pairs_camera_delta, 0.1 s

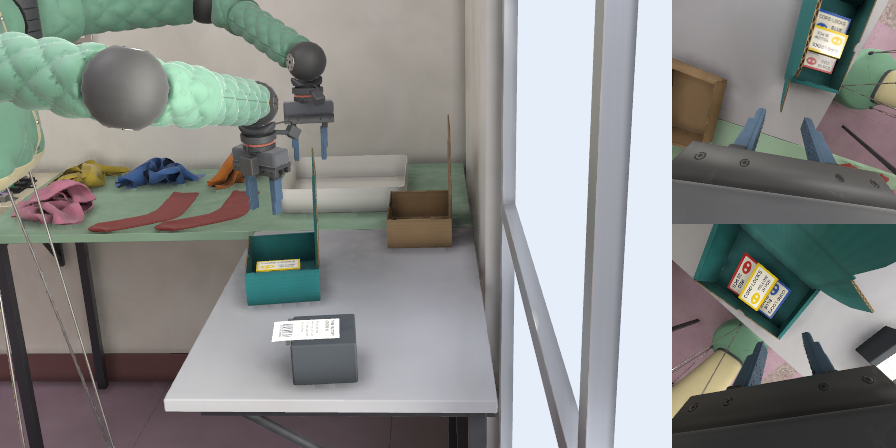R -141 -37 1770, 6 92 38, 80 18 -57, 50. L -58 -157 2006, 4 97 22, -100 5 -6, 50. Base. Camera 736, -5 -95 -32

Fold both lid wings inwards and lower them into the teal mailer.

R: position x=+9 y=-9 z=-29 rotation rx=-0.2 ry=-8.9 rz=-3.3 | L: position x=+0 y=+0 z=+0 rotation rx=+0.1 ry=+0.0 rz=+0.0 | base forward=+0 left=+0 turn_left=+0.0
